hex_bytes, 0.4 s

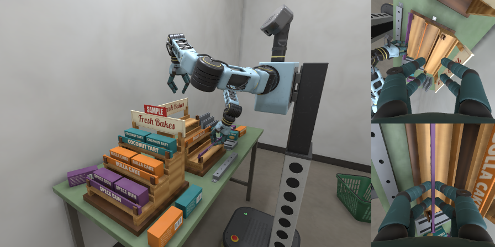R 174 435 995, -35 91 22, -77 -41 49, 0, tips 19 -8 130, 19 8 130, -19 8 130, -19 -9 129. L -30 125 939, 5 97 24, -98 0 19, 28, tips 19 22 131, 19 -22 131, -19 -22 131, -19 22 131. Base. Camera 532, 0 31 95, 100 0 0

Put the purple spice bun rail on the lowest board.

7FB7BB802800800800FFF800800800800800800800800800800800800800800800800800800C1C800800800800800800800800800800800800800800800
